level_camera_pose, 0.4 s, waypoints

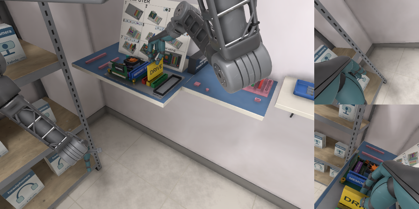R -7 381 744, -11 98 -18, -79 2 61, 4, tips 15 37 124, 23 56 125, 6 56 125, -10 43 56. L -307 732 498, 0 100 -1, 34 -1 -94, 96, tips 15 12 123, 21 -106 124, 4 -106 125, -13 -107 122. Camera 1364, 0 64 77, 100 0 0
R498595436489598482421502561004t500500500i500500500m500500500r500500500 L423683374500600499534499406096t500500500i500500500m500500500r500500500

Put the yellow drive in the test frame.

R498595437488598482417500556000t502524489i498489495m499486492 L423683375
